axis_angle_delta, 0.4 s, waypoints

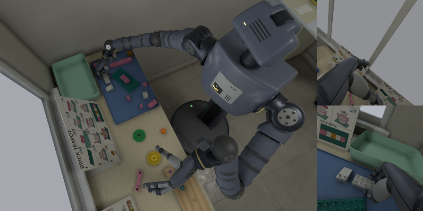R 417 -639 26, 10 33 -94, 96 -28 0, 14, tips 15 27 124, 15 68 125, 7 44 70, -10 40 62, -21 40 56. L 552 50 542, 46 -75 -48, -84 -54 4, 96, tips 15 12 123, 21 -106 124, 4 -106 125, -13 -107 122, -28 -104 102. Base. Camera 558 85 1160, -23 -27 -93, -76 65 0

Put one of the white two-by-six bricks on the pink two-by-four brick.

right position: -1.1 1.2 3.0; rotation: 0.00 -0.01 1.00 3.5; gripper: 0.0; thumb: 0.2 1.6 -0.4; index: 0.2 -1.5 -0.4; middle: 0.0 0.0 -0.4; ring: 0.0 0.1 -0.5; little: 0.0 0.0 -0.3
left position: 0.0 0.0 0.0
base: 0.0 0.0 0.0
